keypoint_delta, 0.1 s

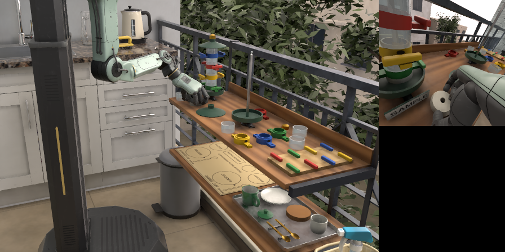R 39 564 1773, 20 93 30, 84 0 -55, 33, tips 21 20 133, 21 92 134, 8 52 90, -13 48 79. Base. Camera 570, 0 36 93, 100 -1 0

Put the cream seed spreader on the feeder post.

R499499500505501497498501502t499501503i500499503m500501500r500500500 B500500500
